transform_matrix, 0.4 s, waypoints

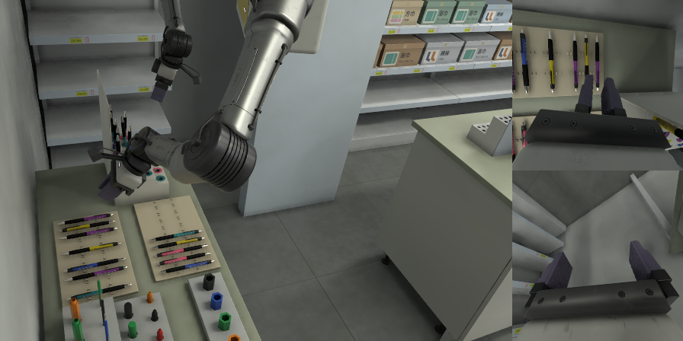R 303 -220 143, 31 -4 -95, 13 99 0, 94. L 412 270 110, 62 2 -78, 12 -99 7, 17. Base. Camera 249 1186 871, -17 -79 -59, -98 12 12
right matrix: -0.942 0.135 0.306 0.303 0.128 0.991 -0.042 -0.220 -0.309 -0.001 -0.951 0.143; gripper: 0.094
left matrix: 0.772 0.118 0.625 0.412 0.137 -0.990 0.017 0.270 0.621 0.073 -0.781 0.110; gripper: 0.017
base: 0.000 0.000 0.000

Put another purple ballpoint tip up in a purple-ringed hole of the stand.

right matrix: -0.942 0.135 0.306 0.303 0.128 0.991 -0.043 -0.220 -0.309 -0.001 -0.951 0.143
left matrix: 0.868 0.270 0.417 0.506 0.248 -0.963 0.107 0.283 0.431 0.011 -0.902 0.061
